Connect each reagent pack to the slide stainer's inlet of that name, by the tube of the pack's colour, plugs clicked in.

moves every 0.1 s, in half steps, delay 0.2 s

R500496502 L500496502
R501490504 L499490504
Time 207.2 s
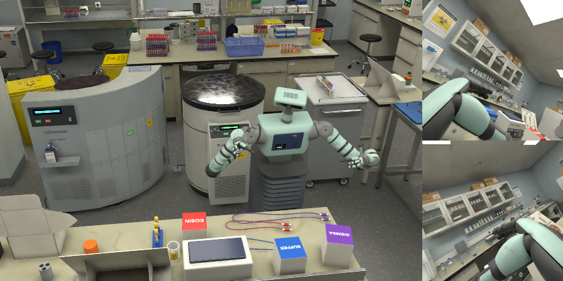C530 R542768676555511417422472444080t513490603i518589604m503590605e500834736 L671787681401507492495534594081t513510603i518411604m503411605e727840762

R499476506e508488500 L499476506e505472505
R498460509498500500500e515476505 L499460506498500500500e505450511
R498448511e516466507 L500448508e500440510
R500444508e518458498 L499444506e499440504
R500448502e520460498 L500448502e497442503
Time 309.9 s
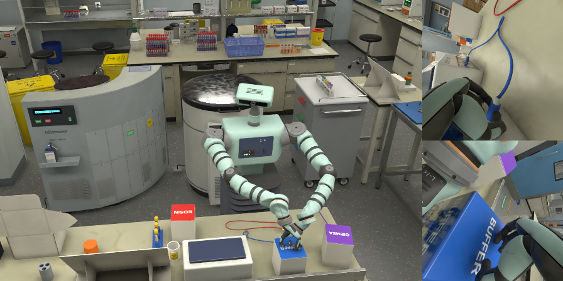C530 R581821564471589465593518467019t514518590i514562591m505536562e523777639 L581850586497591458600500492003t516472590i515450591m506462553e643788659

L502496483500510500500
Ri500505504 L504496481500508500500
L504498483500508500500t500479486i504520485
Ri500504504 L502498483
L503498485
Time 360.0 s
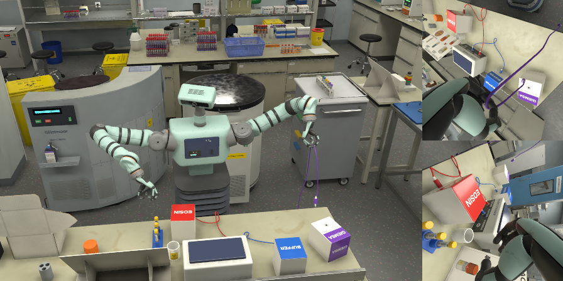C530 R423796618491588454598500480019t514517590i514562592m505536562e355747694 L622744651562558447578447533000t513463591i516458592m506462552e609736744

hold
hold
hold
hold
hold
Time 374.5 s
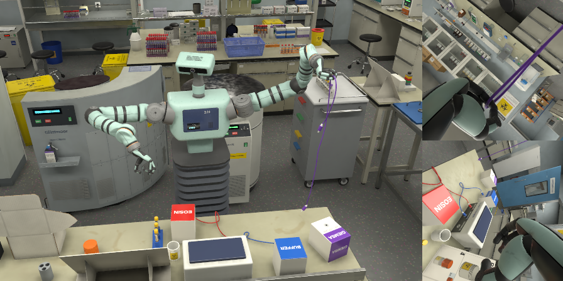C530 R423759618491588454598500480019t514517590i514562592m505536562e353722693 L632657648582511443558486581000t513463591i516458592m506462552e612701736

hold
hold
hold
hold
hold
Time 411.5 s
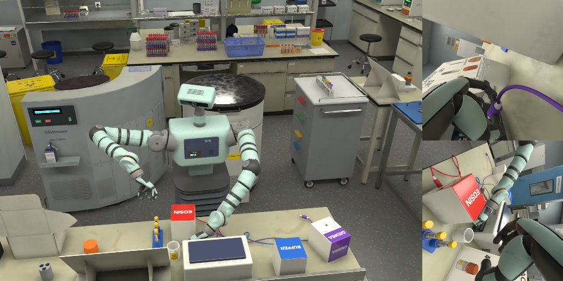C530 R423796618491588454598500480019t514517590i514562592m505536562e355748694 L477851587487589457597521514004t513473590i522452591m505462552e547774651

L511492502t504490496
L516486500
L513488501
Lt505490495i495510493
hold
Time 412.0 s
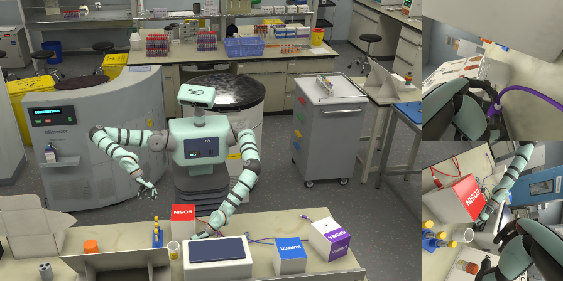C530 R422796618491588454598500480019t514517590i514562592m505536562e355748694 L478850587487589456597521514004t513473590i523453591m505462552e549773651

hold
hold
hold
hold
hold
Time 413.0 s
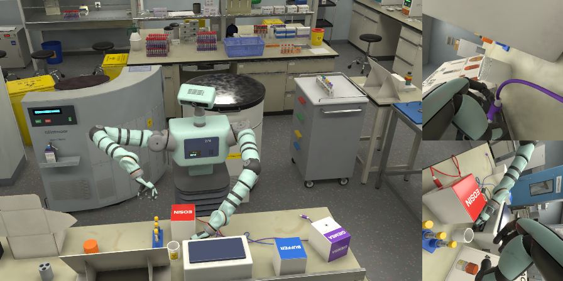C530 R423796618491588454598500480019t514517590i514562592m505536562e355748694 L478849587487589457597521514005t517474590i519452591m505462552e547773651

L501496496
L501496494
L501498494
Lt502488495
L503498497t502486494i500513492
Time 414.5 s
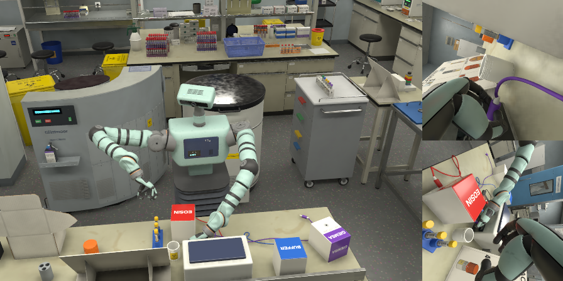C530 R422796618491588454598500480019t514517590i514562592m505536562e355748694 L477849585487589457597521513003t518472590i515451591m505462552e545774651

L515498486498508500500
L516498482496508499500
L516496480496508499500t499480488
L516498478498508500500
L515498476498506500500
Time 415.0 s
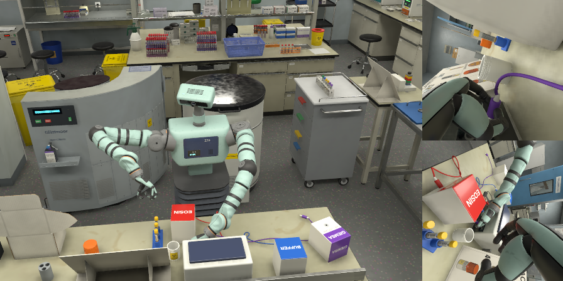C530 R422796619491588453598500480019t514517590i514562592m505536562e355749694 L477850583483588456598521503002t521471589i515450592m505462552e543776651

L516496478
L513496485500500500500
hold
L511496487
hold
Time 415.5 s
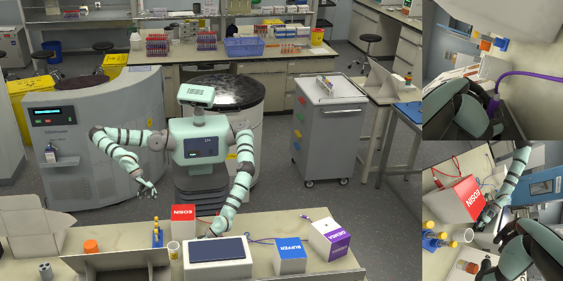C530 R422796618491588453598500480019t514517590i514562592m505536562e354749694 L478850582480588457598521498002t520470589i515449592m505462552e541778652

hold
L510496492500492500500
L509496496502484500500
L506496501504482501500
L505496505504484501500
L505496505
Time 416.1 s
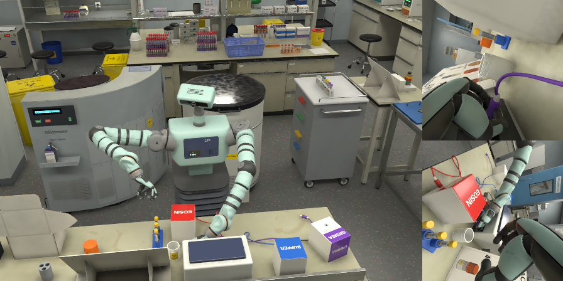C530 R422796618491588454598500480019t514517590i514562592m505536562e354749694 L478850582483588456598521505002t519470589i515449592m505461553e542777651

L505496503500496500500
hold
hold
R522500487509508494500e493576459 L504496501t501485491i504518488
R542504468519516485500e503614420 L502496500t500495498i501507497
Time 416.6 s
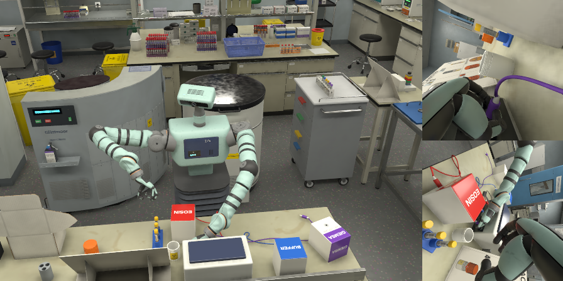C530 R422796618491588454598500480019t514517590i514562592m505536562e355748694 L478850582486589456597521511002t517470589i515449592m505461553e544775651

R552508458523520483500 L502498498498500500500t500501500i500501500
R556508457523520483500 L504498499t500501500i500499500
R556506459523518483500 L504496501t500501500i500498500
R553508462523518483500 L505492503t500501500i500498500
R551508462523520483500 L508470517t499505501i499494499m500500502
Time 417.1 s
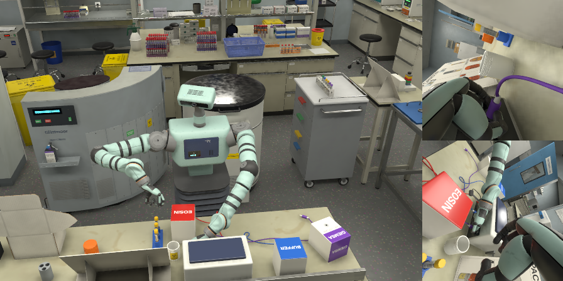C530 R434799609498596472593492464019t514517590i514562592m505536562e358768676 L478850582485588455597521510006t517473590i515448593m505462553e544775651

R551508460522520481500 L513446530502498502500t497510500i498489498m500502506
R553508462522520481500 L519444531506490507500t497509501i499492498m500502507
R553508462522520481500 L525454527508480510500t498505500i500496499m500501506
R551508460520520481500 L525464521513474513500t499501500i500500501m500500504
R548510459521520483500 L524470517514472515500t499500500i500501501
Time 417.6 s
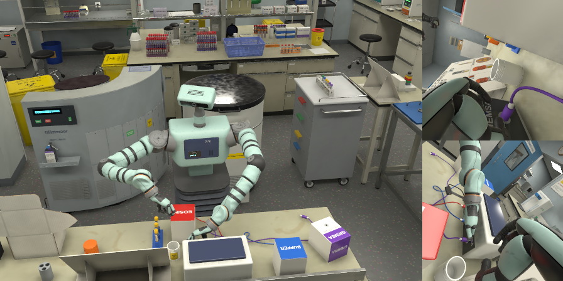C530 R449802598512599495583487446019t514517590i514562592m505536562e369777660 L481840587485589456596524517019t515482590i514438591m505464559e552767651

R548510459523520483500 L524474515514470515500
R549510460522522481500 L526476515514470515500m500500501
R549510460522522481500 L526476515514470515500e540506514
R549510460520520481500 L528476514514470517500e538508514
R542508466517518484500 L528476514512470518500e536508515
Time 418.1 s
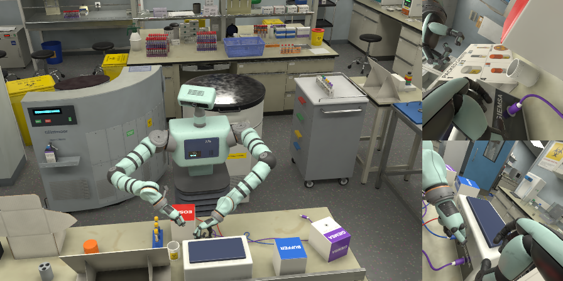C530 R463806587529595513569489429019t514517590i514562592m505536562e383781649 L488833591484592464583533546019t514483590i514438592m505463562e566765654

R533508474515516486500 L528478514512470516500e534510515
R519504485508510492500 L526476515514470515500
L526476515514470515500
L526478515514470515500
R498496502 L525478513514470515500
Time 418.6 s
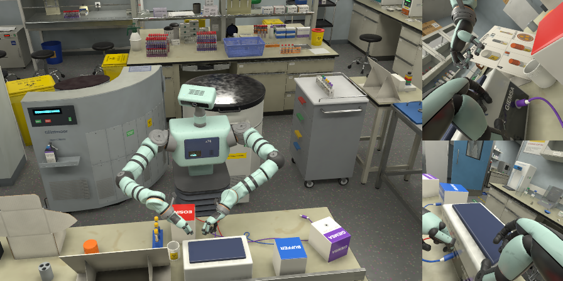C530 R473808579541589522559493419019t514517590i514562592m505536562e394784644 L495827595479593470560536572019t514483590i514438592m505463562e576767659

L527476510512470516500
L527476510512470516500
L526476508514470515500
L526474505514470515500
L526472505514470515500
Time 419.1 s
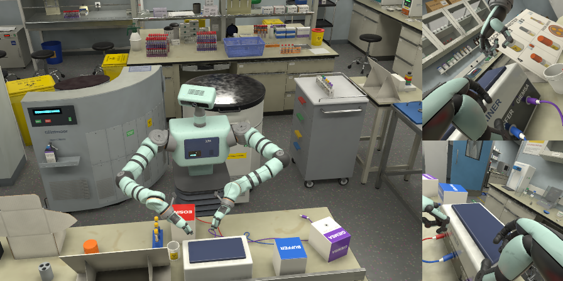C530 R473808579541589522558493419019t514517590i514562592m505536562e394784644 L502821597472593475530533589019t514483590i514438592m505463562e584769663

L526474506514470515500
L524472507513470513500e508484507
L525472509513470513500e505480505
L525472509514468515500e508482507
L523474509514470515500e508486507
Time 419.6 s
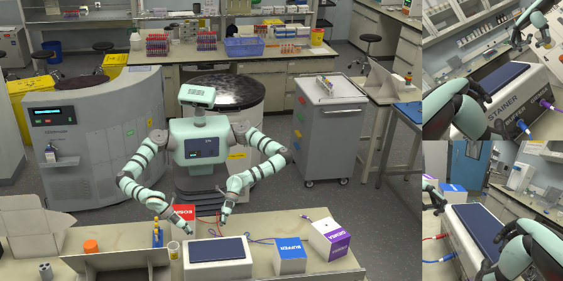C530 R473808579541589522558493419019t514517590i514562592m505536562e394784644 L508815598466592478502524597019t514483590i514438592m505463562e588766666

L525472509512470516500e508482507
L523474509511472514500e505484505
L513484505508482508500
hold
hold
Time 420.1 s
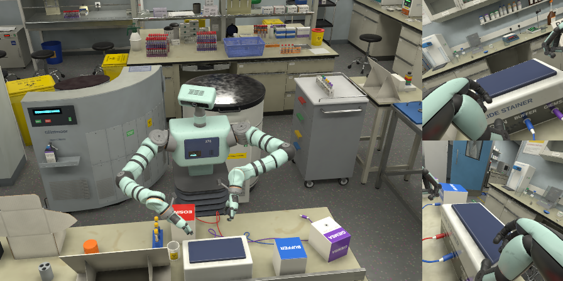C530 R473808579541589522558493419019t514517590i514562592m505536562e394784644 L514809600459589478471510595019t514483590i514438592m505463562e591761668

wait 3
L499496504
R500494502
hold
hold
R501498504
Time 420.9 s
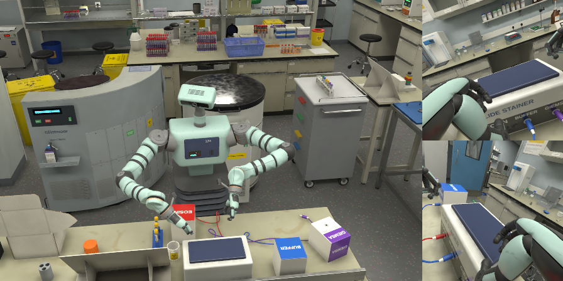C530 R473808579541589522558493419019t514517590i514562592m505536562e394784644 L515808601459588478469508595019t514483590i514438592m505463562e591761668

B500502500
B500507500
B500514500
R507496503500500500500 B501522500
B501529499
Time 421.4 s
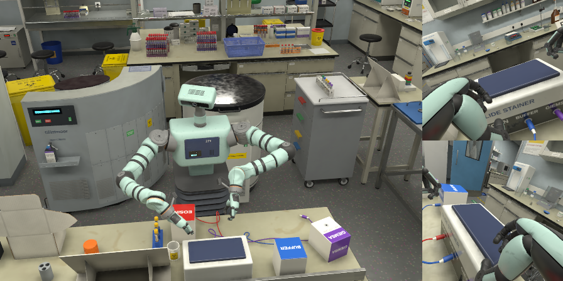C530 R474808579541588522558492419019t514517590i514562592m505536562e395784644 L516808601459589478469508595019t514483590i514438592m505463562e592761668

B501536499
B502543500
B502548500
B502553499
R503496503 B502558499
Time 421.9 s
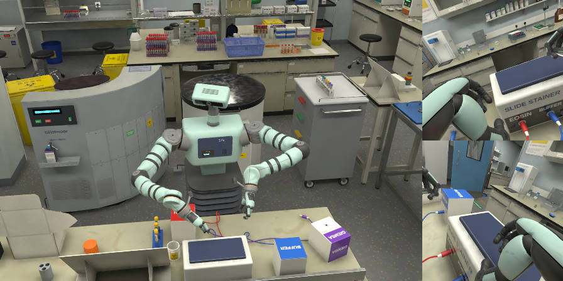C530 R491808581542588522558492419019t514517590i514562592m505536562e412784645 L533808602459588478469508595019t514483590i514438592m505463562e609761670

B502563500
B502566500
B503568499
B503570499
B502570499
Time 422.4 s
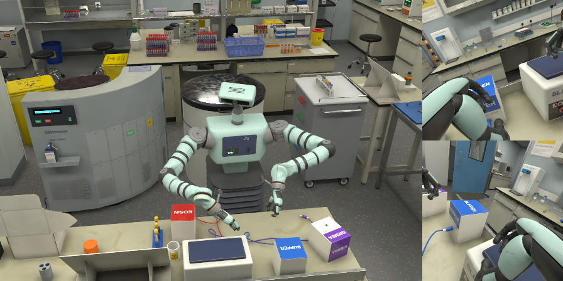C530 R527808585542588521558492419019t514517590i514562592m505536562e445784649 L569808606459588479469508595019t514483590i514438592m505463562e642761673

B502570499
B503570500
B503568500
B502565499
B502562499
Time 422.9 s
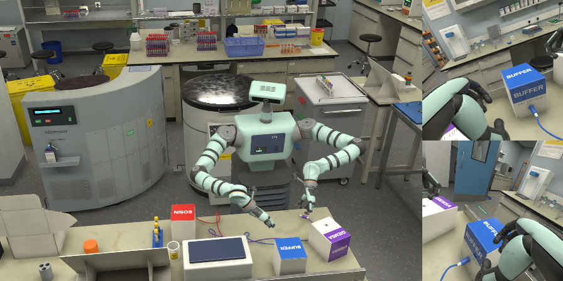C530 R566808589542588521558492419019t514517590i514562592m505536562e483784653 L608808610458588479469509595019t514483590i514438592m505463562e680761677

B502558499
B502553500
B501548500
B501542499
B501535499
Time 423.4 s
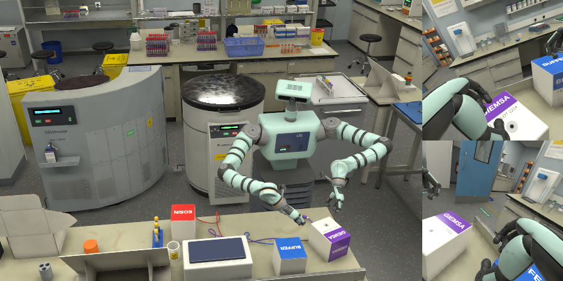C530 R598808592541589521558493419019t514517590i514562592m505536562e516784657 L640808613458588479469508595019t514483590i514438592m505463562e713761680

B501528500
B501521500
B501514500
hold
hold
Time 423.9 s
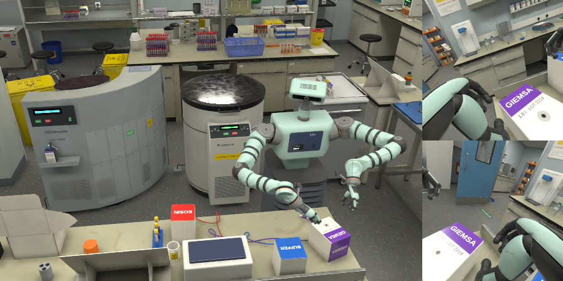C530 R614808594541589521558493419019t514517590i514562592m505536562e534784659 L656808615458588479470508595019t514483590i514438592m505463562e731761681

hold
hold
hold
hold
hold
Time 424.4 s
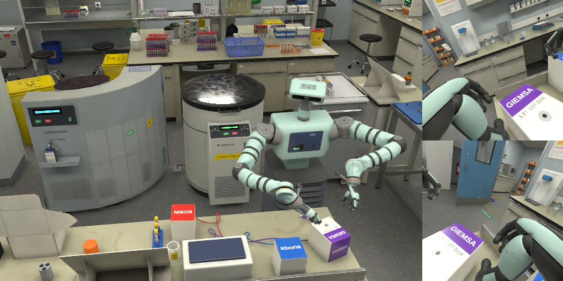C530 R613808594542588521558492419019t514517590i514562592m505536562e535784659 L656808615458588479470508595019t514483590i514438592m505463562e733761682

hold
hold
R501520504
R505542505
R507544505
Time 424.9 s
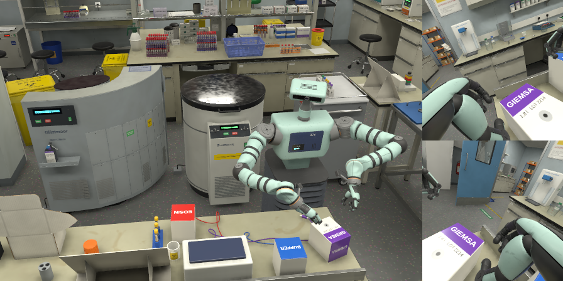C530 R614808594542588521558492419019t514517590i514562592m505536562e535784659 L656808615458588479470508595019t514483590i514438592m505463562e732761681

R505536503
R503518503
R501504504
hold
R500496502500500498500
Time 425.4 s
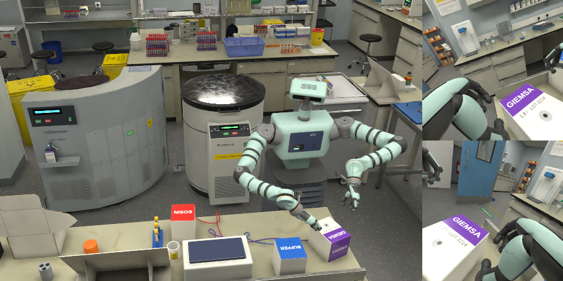C530 R615818594542588521558492419019t514517590i514562592m505536562e536790660 L656808614458588479470508595019t514483590i514438592m505463562e732761681

R500496502
hold
hold
Lt511494502i500494502m500500505
Lt531479501i501476507m499491526
Lt540462491i504455499m498455542
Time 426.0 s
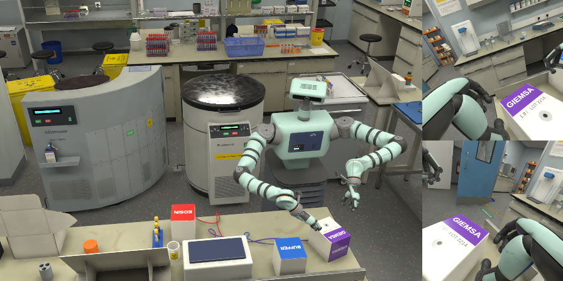C530 R615818594542588521558492419019t514517590i514562592m505536562e536790660 L656808615458588479470508595019t514483591i514438592m505464562e732761681

Lt531450478i506455490m499418524
Lt506449471i507467484m500419495
Lt491464477i505487491
Lt491483488i503494494m500490493
Lt494497500i502501501m500507505
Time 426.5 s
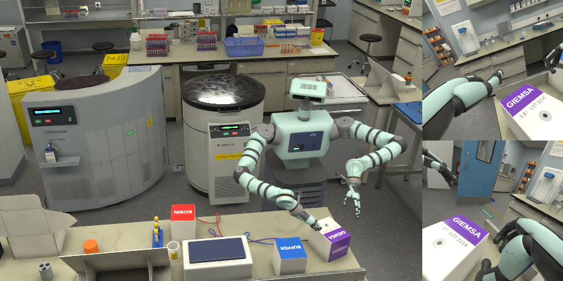C530 R615818594542588521558492419019t514517590i514562592m505536562e536790660 L656808615458588479470508595029t559424568i520383585m504381595e732761681

Lt495506509i503506506m500541518
Lt489513514i502518515m501578497
Lt482516513i502521515m501577463
Lt481513508m500547451
Lt487505502i500509505m500513467
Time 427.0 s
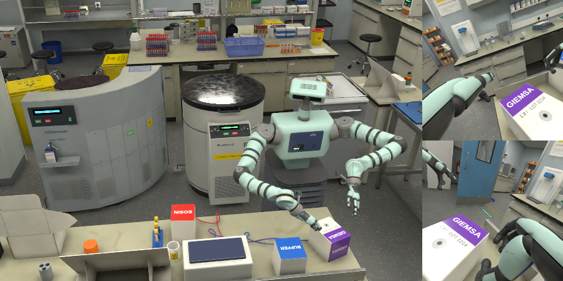C530 R615818594542588521558492419019t514517590i514562592m505536562e536790660 L656808615458588479470508595000t543423574i524393594m505440601e732761681

Lt495503501i500506502
Lt500503501m500500494
Lt501503501m500499496
Rt508505502i500506502m500500505 Lt500502500m500499497
Rt529519501i501524507m499509526
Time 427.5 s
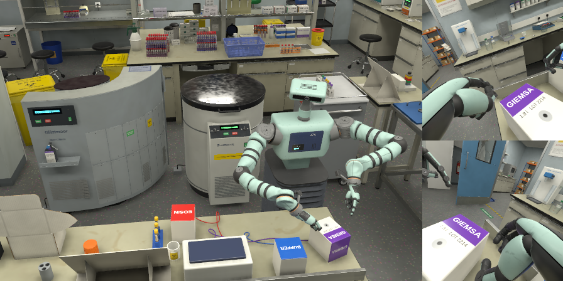C530 R615818594542588521558492419019t514517590i514562592m505536562e536790660 L656808615458588479470508595000t528433579i524408602m505467556e732761681

Rt540536492i504544500m498545542
Rt533549479i506545491m498582524
Rt508552471i507533484m500581495
Rt493538476i505513491
Rt493518486i503506495m501510493
